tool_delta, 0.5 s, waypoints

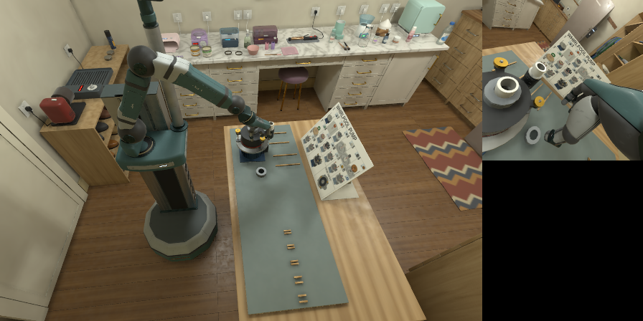R 88 806 779, 0 100 -6, 99 0 11, 42, tips 15 8 124, 15 85 126, 6 43 75. Base. Camera 1921, 0 78 63, 100 0 0

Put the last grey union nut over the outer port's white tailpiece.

R454510596500497505501t500500500i500500500m500500499 B500500500
